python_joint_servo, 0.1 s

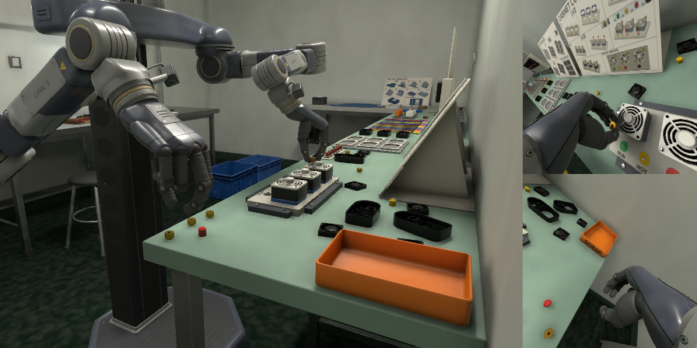R joints 84 60 -61 104 61 -86 4, 450 -416 100, 0 0 -100, 100 0 0, 23, tips 15 28 124, 24 66 126, 6 66 125, -10 40 66, -22 39 59. L joints 15 94 -98 101 65 -106 131, 461 84 70, 0 0 -100, -67 -74 0, 11, tips 15 -33 125, 24 -59 126, 7 -59 125, -10 -40 66, -21 -39 60. Torso joints 477. Base. Camera 775 -791 267, -45 85 -26, 88 47 0
right.servo_j([1.470, 1.053, -1.059, 1.822, 1.063, -1.493, 0.065])
right.gripper.move(0.023)
right.move_thumb(0.015, 0.028, 0.124)
right.move_index(0.024, 0.066, 0.126)
right.move_middle(0.006, 0.066, 0.125)
right.move_ring(-0.010, 0.040, 0.066)
right.move_little(-0.022, 0.039, 0.059)
left.servo_j([0.266, 1.648, -1.710, 1.755, 1.134, -1.857, 2.279])
left.gripper.move(0.011)
left.move_thumb(0.015, -0.033, 0.125)
left.move_index(0.024, -0.059, 0.126)
left.move_middle(0.007, -0.059, 0.125)
left.move_ring(-0.010, -0.040, 0.066)
left.move_little(-0.021, -0.039, 0.060)
torso.move(0.477)
base.move(0.000, 0.000, 0.000)

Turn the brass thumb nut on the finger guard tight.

right.move_index(0.024, 0.066, 0.125)
right.move_little(-0.021, 0.039, 0.060)
left.servo_j([0.265, 1.648, -1.710, 1.754, 1.135, -1.857, 2.277])
left.gripper.move(0.000)
left.move_thumb(0.016, -0.042, 0.122)
left.move_index(0.023, -0.053, 0.124)
left.move_middle(0.006, -0.055, 0.124)
left.move_ring(-0.010, -0.040, 0.064)
left.move_little(-0.021, -0.039, 0.058)
